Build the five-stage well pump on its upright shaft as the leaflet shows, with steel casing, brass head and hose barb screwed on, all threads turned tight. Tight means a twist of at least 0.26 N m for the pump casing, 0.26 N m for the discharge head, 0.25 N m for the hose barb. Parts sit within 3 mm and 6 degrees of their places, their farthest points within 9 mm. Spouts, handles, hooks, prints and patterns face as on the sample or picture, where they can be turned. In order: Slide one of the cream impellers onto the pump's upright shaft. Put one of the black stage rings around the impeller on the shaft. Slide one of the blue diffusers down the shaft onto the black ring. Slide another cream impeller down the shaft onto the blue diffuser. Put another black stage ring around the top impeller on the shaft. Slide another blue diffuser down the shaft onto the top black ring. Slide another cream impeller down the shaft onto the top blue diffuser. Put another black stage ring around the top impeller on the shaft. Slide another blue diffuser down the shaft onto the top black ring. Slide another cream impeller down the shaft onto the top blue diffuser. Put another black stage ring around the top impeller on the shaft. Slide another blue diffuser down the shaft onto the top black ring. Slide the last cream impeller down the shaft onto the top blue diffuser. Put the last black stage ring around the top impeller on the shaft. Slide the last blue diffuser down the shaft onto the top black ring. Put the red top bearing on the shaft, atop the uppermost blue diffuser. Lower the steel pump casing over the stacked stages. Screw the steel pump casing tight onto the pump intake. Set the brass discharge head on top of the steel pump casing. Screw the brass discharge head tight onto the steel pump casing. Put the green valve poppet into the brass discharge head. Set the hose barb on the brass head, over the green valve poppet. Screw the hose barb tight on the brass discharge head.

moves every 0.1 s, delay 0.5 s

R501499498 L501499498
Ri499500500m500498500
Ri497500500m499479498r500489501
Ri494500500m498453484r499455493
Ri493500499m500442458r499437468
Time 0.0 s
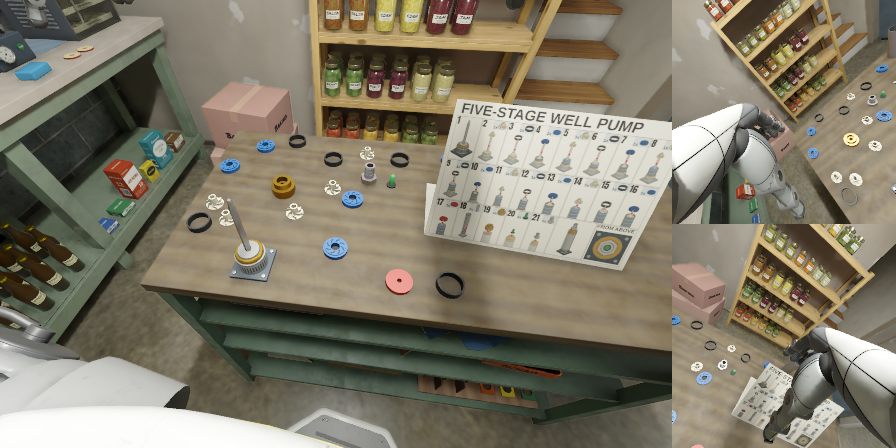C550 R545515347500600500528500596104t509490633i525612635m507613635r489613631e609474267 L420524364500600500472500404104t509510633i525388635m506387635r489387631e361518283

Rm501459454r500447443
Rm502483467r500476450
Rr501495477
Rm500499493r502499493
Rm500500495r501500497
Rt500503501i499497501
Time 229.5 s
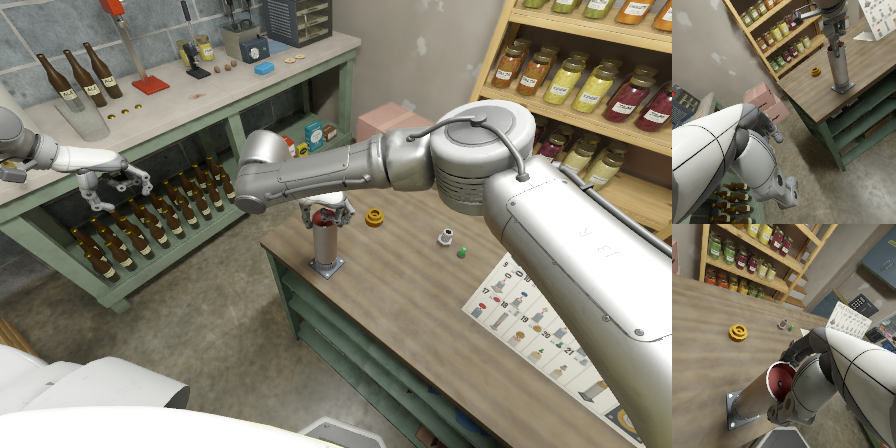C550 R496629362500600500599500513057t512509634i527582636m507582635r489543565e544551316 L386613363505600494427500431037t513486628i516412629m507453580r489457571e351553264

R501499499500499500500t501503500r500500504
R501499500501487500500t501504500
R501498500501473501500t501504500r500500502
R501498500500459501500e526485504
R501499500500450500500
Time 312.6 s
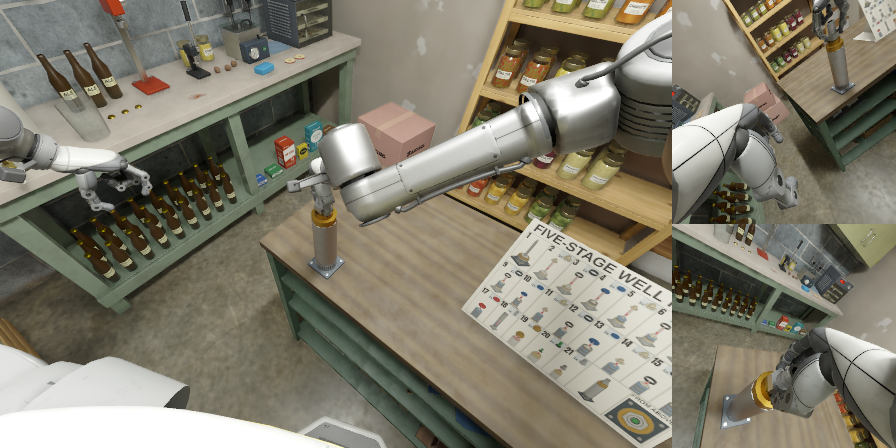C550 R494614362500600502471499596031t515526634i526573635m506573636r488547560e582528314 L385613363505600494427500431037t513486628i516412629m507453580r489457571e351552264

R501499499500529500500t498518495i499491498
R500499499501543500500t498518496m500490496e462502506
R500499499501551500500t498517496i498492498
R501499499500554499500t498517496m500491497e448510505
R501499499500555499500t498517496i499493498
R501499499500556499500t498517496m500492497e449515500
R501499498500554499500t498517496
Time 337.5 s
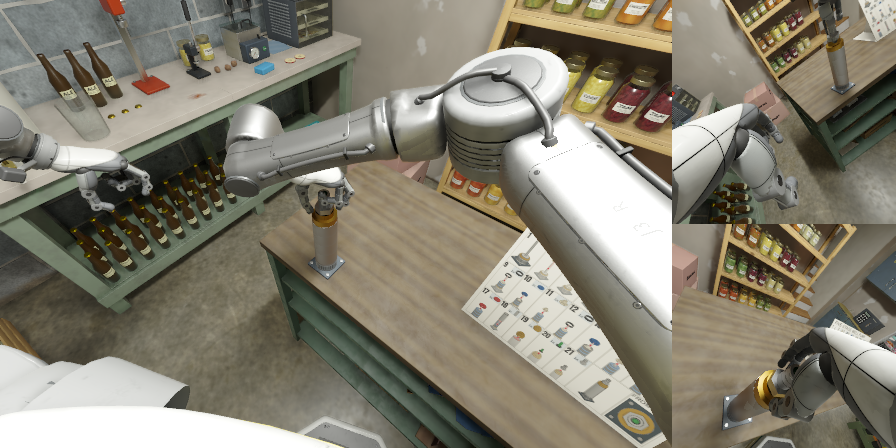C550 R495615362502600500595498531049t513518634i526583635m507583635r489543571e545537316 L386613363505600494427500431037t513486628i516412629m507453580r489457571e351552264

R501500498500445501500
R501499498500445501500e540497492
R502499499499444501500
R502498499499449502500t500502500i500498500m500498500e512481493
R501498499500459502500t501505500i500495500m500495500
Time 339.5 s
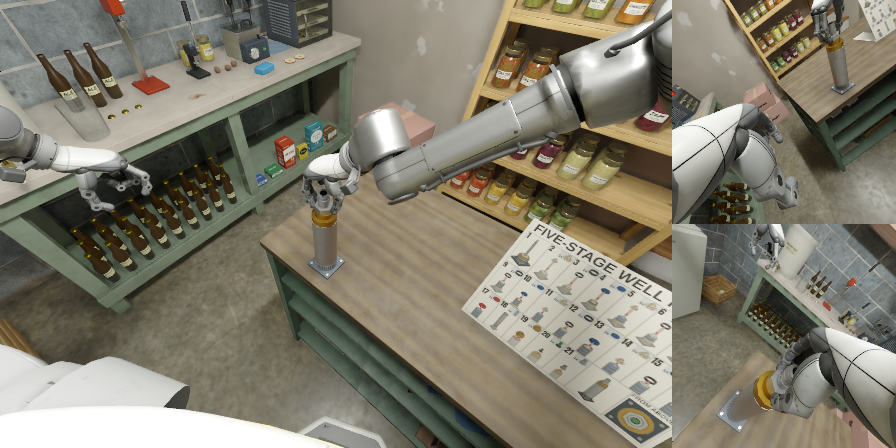C550 R494615362499600501417498556033t514525634i525574635m507575635r489544569e583518312 L385613363505600495427500431037t513486628i516412629m507453580r489457571e351552264

R501499499500553499500t502529490i498486496m499484494r500501497e453505509
R501499499500547499500t502530490
R501499498500541499500t502530490r500501498
R501499498500535499500t502530490e464505502
R501499498500530499500t502530490r500501499
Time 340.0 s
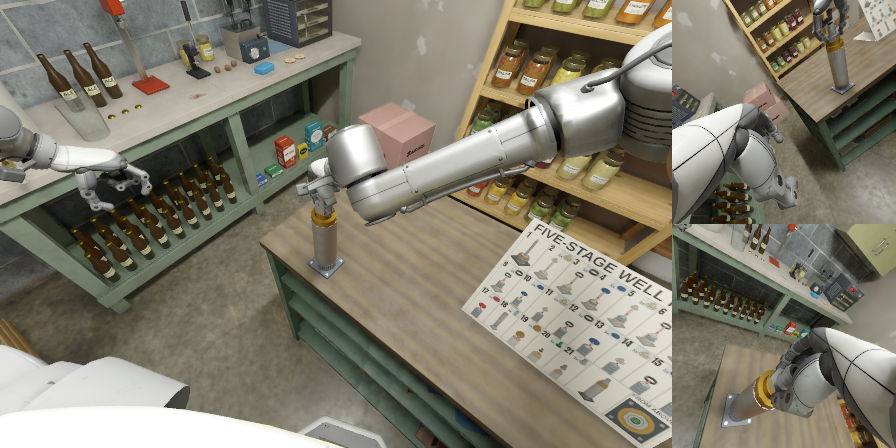C550 R494615362499600501471499596031t515527634i526573635m507574635r489544565e582529314 L385613363505600495427500431037t513486628i516412629m507453580r489457571e351552264

R501499498500529499500t502530490r500501499
R501499498500500500500t502529490
Rt502529490i497489496m498483493
Rt502529490
Rt502528490i497487496
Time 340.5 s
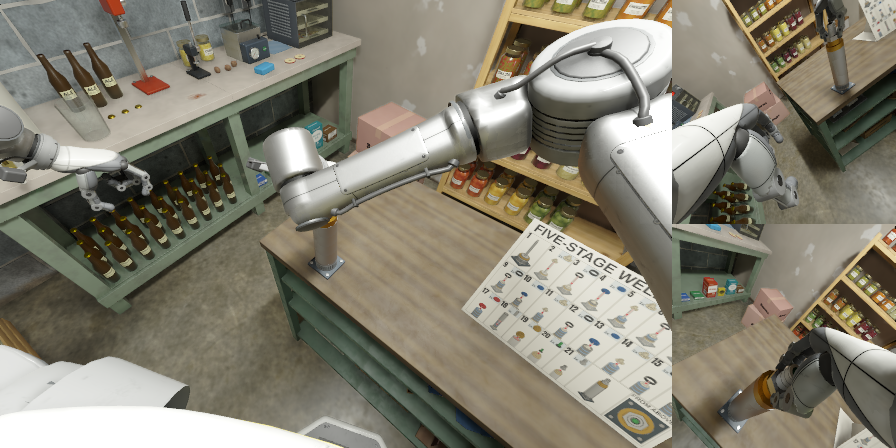C550 R494615362501600501551499586031t515526634i526572635m508574635r489545561e563533317 L386613363505600494427500431037t513486628i516412629m507453580r489457571e351552264

Rt502528491
Rt502528491
R502498498500502500500t503536486i497483495m498479491
R502498498500505500500t503538485i497482494m498478491
R503499497500507500500t503538484
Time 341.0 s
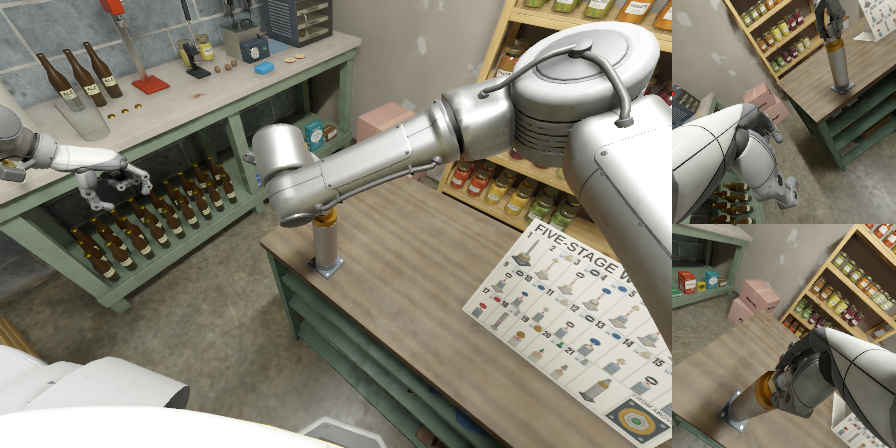C550 R494615362501600501559499581030t515527634i526572635m508575635r489546560e560533317 L386613363505600495427500431037t513486628i516412629m507453580r489457571e351552264

R503499497500507500500t503539484
R503499497500508500500t503539484m499477490
R503498497500508500500t503538484
R502499498500507500500t503539484e490499499
R502499498500506500500t503539484
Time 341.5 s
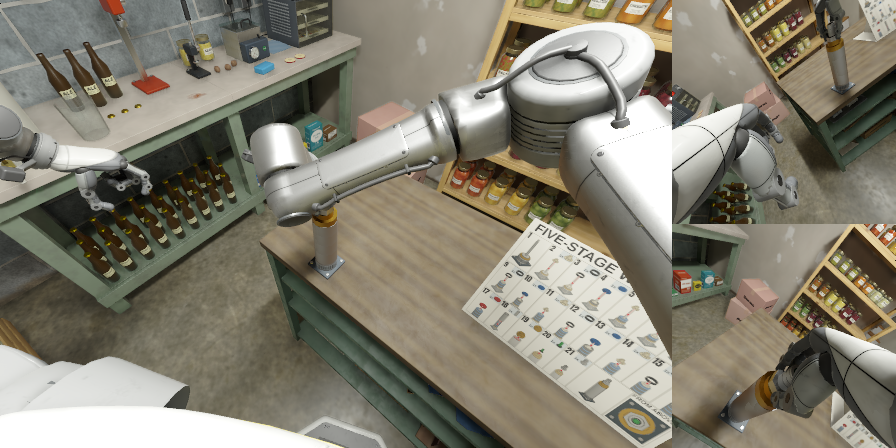C550 R494615362501600501562498579030t515527634i526571635m507575635r489546560e559534317 L386613363505600494427500431037t513486628i516412629m507453580r489457571e351552264

R502498497500506500500t503539484
R501499498500499500500t503539484
Rt503539484
Rt503539484
Rt503539484
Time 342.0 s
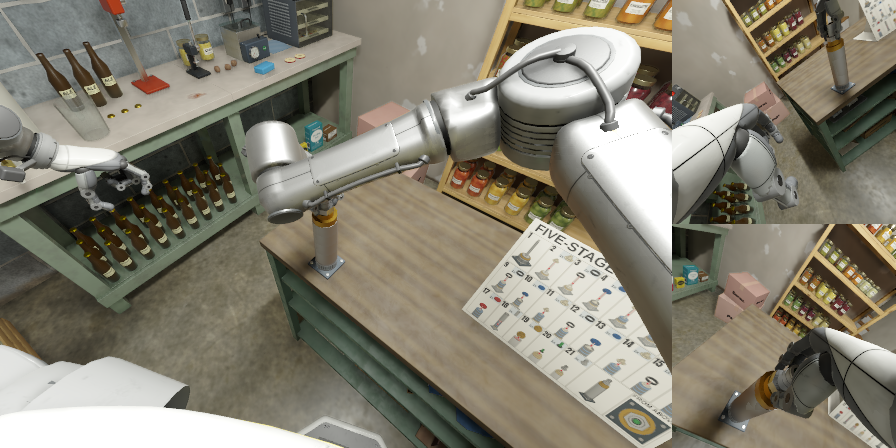C550 R494615362501600501569498572030t515527634i527571635m507575635r489546560e557534317 L386613363505600494427500431037t513486628i516412629m507453580r489457571e351552264

Rt503539484
R501499498500500500500t503539484
Rt503539484
Rt503539484
Rt503539484
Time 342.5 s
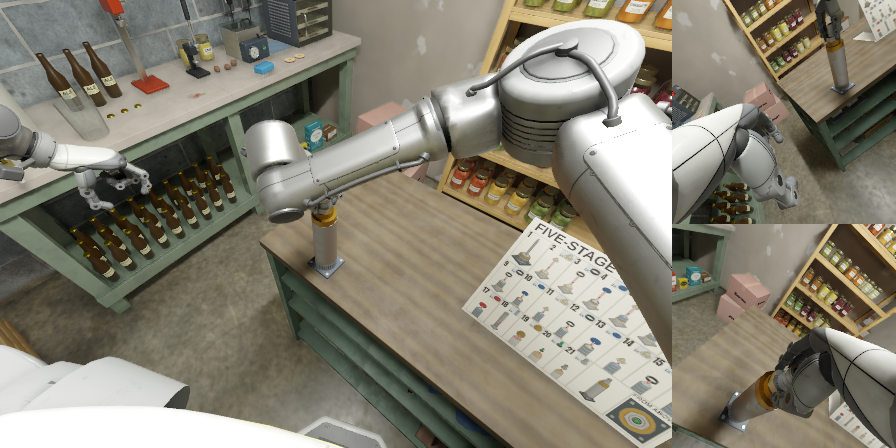C550 R494614362501600501567498574030t515527634i527571635m507575635r489546560e557533317 L386612363505600495427500431037t513486628i516412629m507453580r489457571e351552264

Rt501525492i498490497m500486495
Rt500504499i500498499m500497499
Rt500499500i500501500m499500500
Rm499500500
Rt500499500i499501500m499500500
Rm500501500
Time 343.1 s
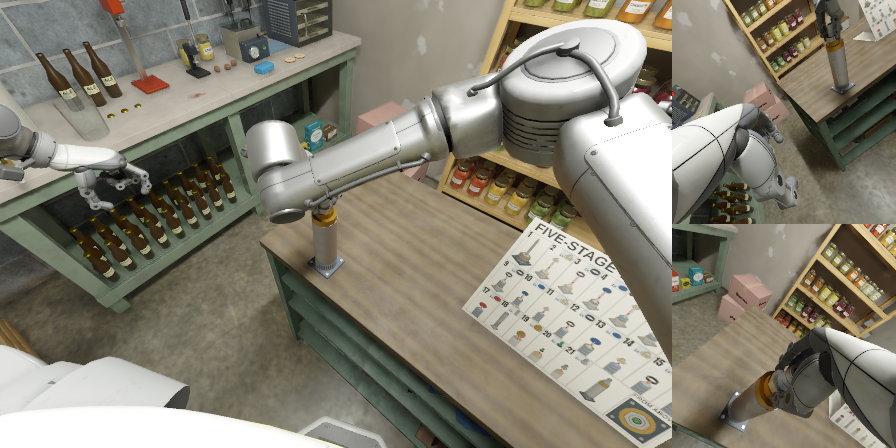C550 R494614362501600501566498575030t515527634i527571635m507575635r489546560e557533317 L386612363505600494427500431037t513486628i516412629m507453580r489457571e351552264

R501499498t500497500i500504500m500503500
Rt499493499i499509500m500507499r500498504
Rt499493500i499512500m500508499r500499506
Rt499496500i498507500m500504499r500499507
Ri499502500m500500501r500499506
Rt500501500m500498500r500499505
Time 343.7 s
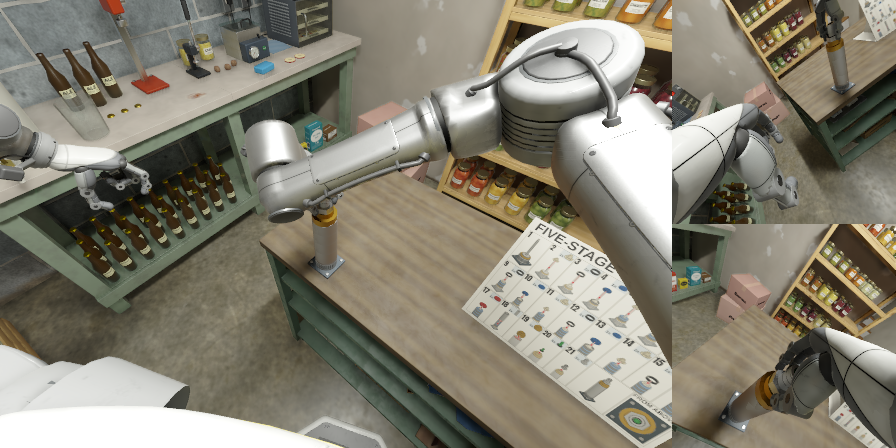C550 R494614362501600501567498574035t514524634i527573635m507578636r489546560e557533317 L386612363505600494427500431037t513486628i516412629m507453580r489457571e351552264

R501496499500501500500m500498500
R501489498500502500500m500499500
R501480498
R501471498
R501463498
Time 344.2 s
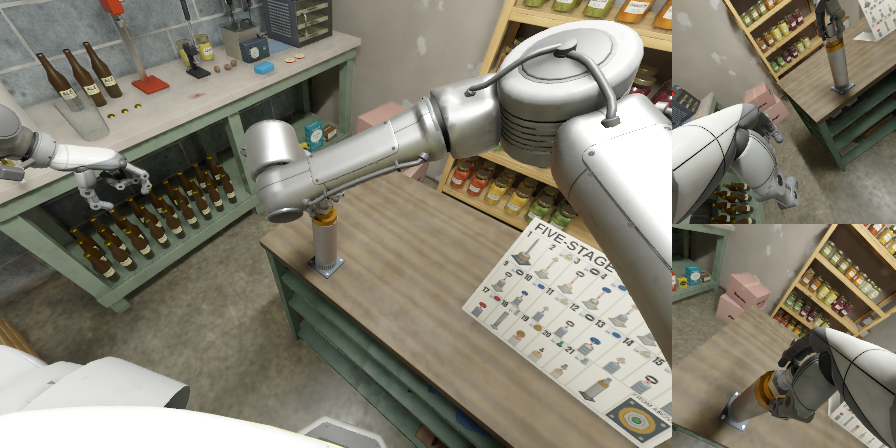C550 R494614362501600501568498574051t513518634i526584635m507585635r489544568e556533317 L385612363505600495427500431037t513486628i516412629m507453580r489457571e351552264

R501457498e501475495
R501456499500500501500e501473494
R501461499499500501500
R501468499
R501477499
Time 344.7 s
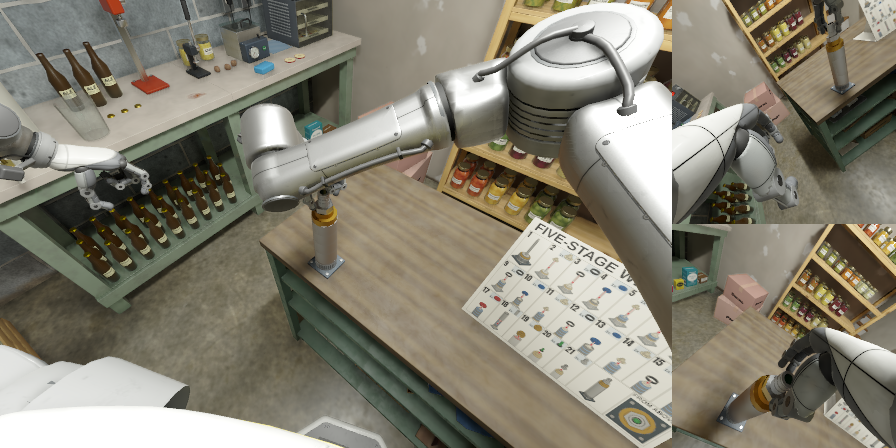C550 R494607362501600501569498572049t513519634i526583635m507583635r489544571e557529317 L385612363505600494427500431037t513486628i516412629m507453580r489457571e351552264

R501485499
R501493498
R501497498
hold
hold
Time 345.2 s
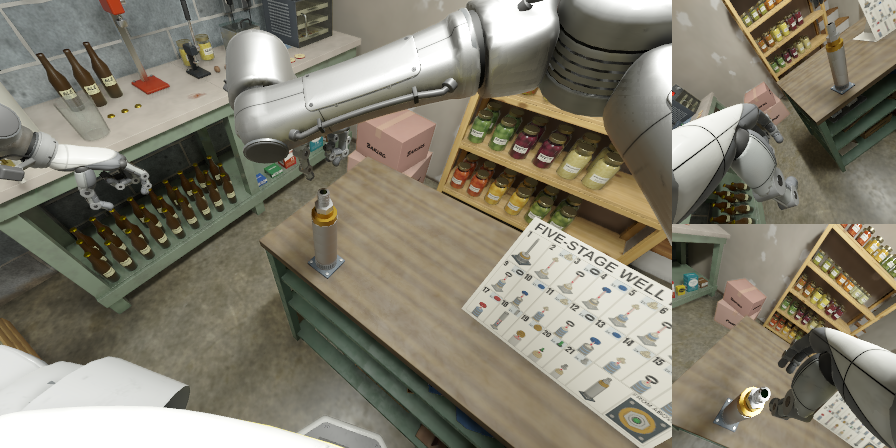C550 R494586362500600500569500573049t513519634i526583635m507583635r489544571e559517314 L385612363505600495427500431037t513486628i516412629m507453580r489457571e351552264

hold
hold
hold
hold
hold
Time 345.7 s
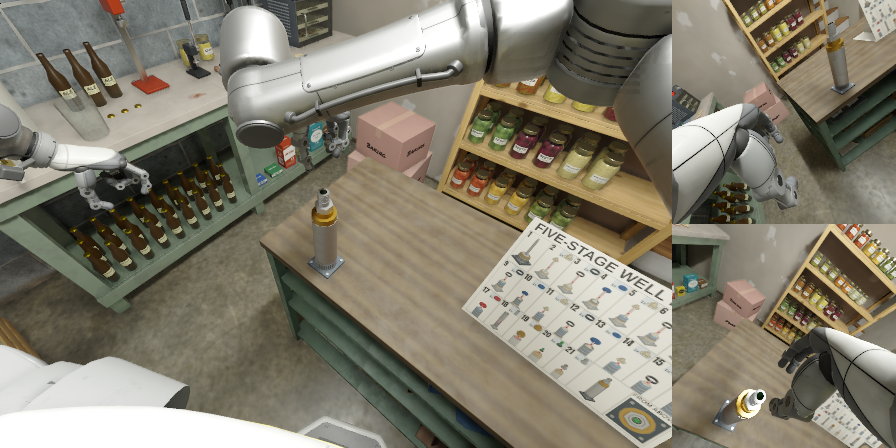C550 R494582362500600500569500573049t513519634i526583635m507583635r489544571e560514313 L385612363505600495427500431037t513486628i516412629m507453580r489457571e351552264

hold
hold
hold
hold
hold
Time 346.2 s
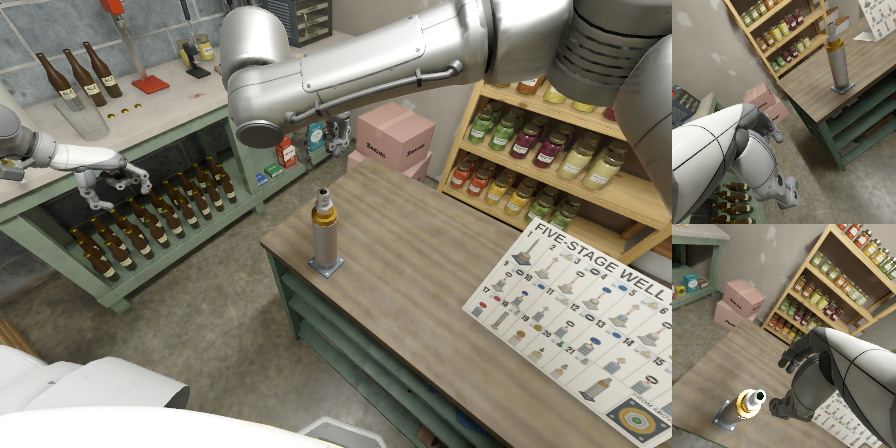C550 R494583362500600500569500573049t513519634i526583635m507583635r489544571e559515313 L385612363505600495427500431037t513486628i516412629m507453580r489457571e351552264

done
